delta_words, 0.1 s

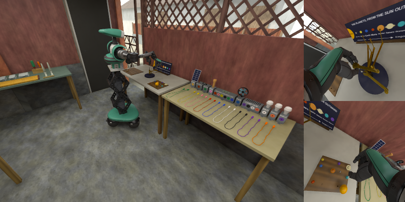R 81 588 1849, 0 100 0, 91 0 42, 20, tips 15 22 125, 15 72 125, 6 43 74, -10 40 66, -21 39 60. L -43 654 2213, 6 100 4, -17 5 -98, 15, tips 14 -32 124, 23 -62 125, 6 -62 125, -10 -43 56, -22 -42 51. Base. Camera 1659, -1 53 85, 100 1 0

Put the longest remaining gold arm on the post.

R right 0 open 1t500501500i500500500m500500500r500500500l501500499 L left 1 down 4 near 4 tipleft 1 close 15t502482494i499509497m500508497r500500500l501500500 B500500500
